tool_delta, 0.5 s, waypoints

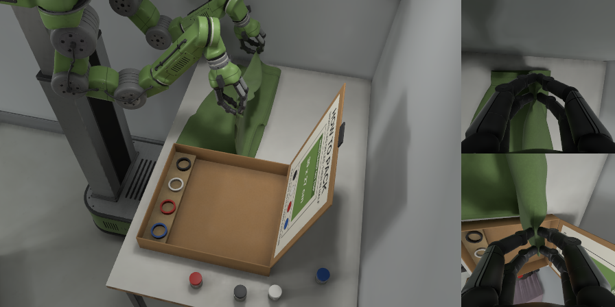R 20 980 905, 35 90 -26, 92 -39 -12, 1, tips 18 -12 146, 18 5 147, -18 8 148, -18 -8 148. L 101 1084 1306, 41 90 16, 90 -37 -22, 0, tips 18 3 148, 18 -7 149, -18 -14 145, -18 4 146. Base. Camera 1220, 0 80 60, 100 0 0

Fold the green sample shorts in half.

R496523494500500500499t500512495i500480489m500477488r500523488 L501522495500499500500t500483492i500524487m500518493r500481489 B500500500
